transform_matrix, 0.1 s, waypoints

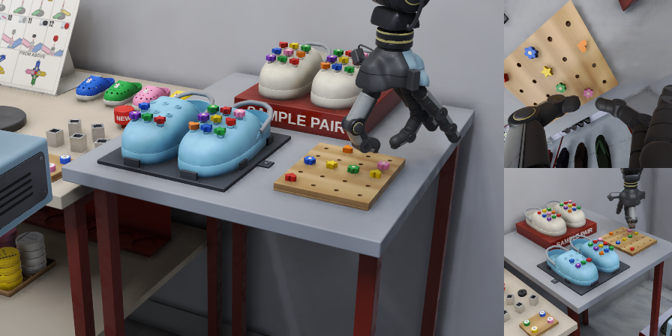R 721 -400 893, 0 0 -100, 74 -67 0, 24, tips 0 -25 158, 30 125 157, 0 22 160, -30 124 157. Camera -504 -618 1386, 86 32 -40, 36 -93 1
matrix: 0.670 0.742 -0.002 0.721 0.742 -0.670 0.002 -0.400 0.001 -0.003 -1.000 0.893; gripper: 0.024; thumb: 0.000 -0.025 0.158; index: 0.030 0.125 0.157; middle: 0.000 0.022 0.160; ring: -0.030 0.124 0.157

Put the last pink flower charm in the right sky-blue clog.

matrix: 0.671 0.742 0.003 0.721 0.742 -0.671 -0.002 -0.401 0.000 0.004 -1.000 0.887; thumb: 0.000 -0.025 0.159; index: 0.030 0.124 0.157
